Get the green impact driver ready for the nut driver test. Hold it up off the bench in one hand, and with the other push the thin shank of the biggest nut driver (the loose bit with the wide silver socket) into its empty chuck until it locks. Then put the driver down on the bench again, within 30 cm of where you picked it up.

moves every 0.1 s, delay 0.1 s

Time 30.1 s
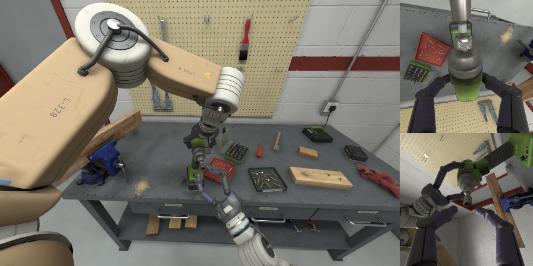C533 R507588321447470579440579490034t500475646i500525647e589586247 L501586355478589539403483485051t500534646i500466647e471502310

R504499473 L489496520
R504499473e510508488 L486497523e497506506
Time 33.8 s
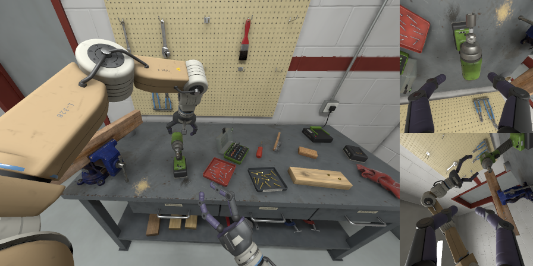C533 R510588305448469579440579491034t500475646i500525647e595591240 L482587381478589540403483485082t500550646i500451647e457511321

L501492496
hold
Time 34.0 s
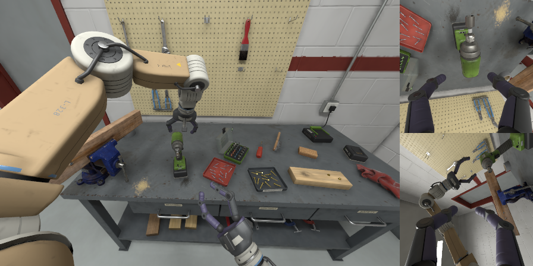C533 R510588305448469579439579491034t500475646i500525647e595591240 L482583380478589540403483485081t500550646i500451647e458509320

L499498498
hold
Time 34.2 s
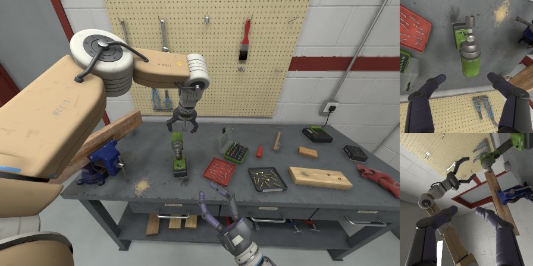C533 R510588305448469579440579491034t500475646i500525647e595591240 L482582380478589540403483485081t500550646i500451647e458508319

hold
hold
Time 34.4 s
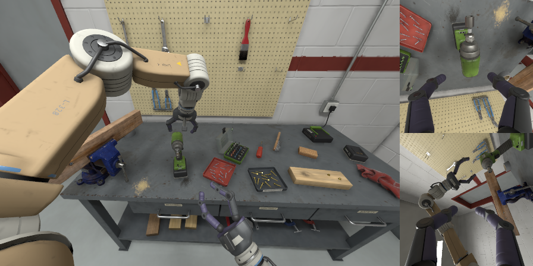C533 R510588305448469579440579491034t500475646i500525647e595591240 L482582380478589539403483485081t500550646i500451647e458508319

hold
hold
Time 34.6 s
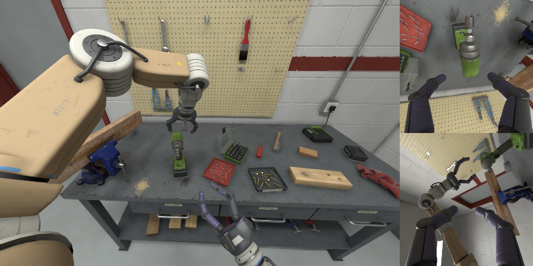C533 R510588305448469579440579491034t500475646i500525647e595591240 L482582380478589539403483485081t500550646i500451647e458508319

hold
hold
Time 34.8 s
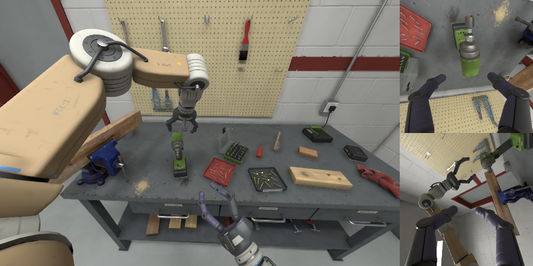C533 R510588305448469579440579491034t500475646i500525647e595591240 L482582380478589539403483485081t500550646i500451647e458508319

hold
hold
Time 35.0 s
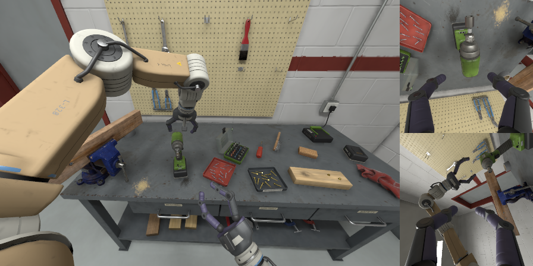C533 R510588305448469579440579491034t500475646i500525647e595591240 L482582380478589539403483485081t500550646i500451647e458508319

done
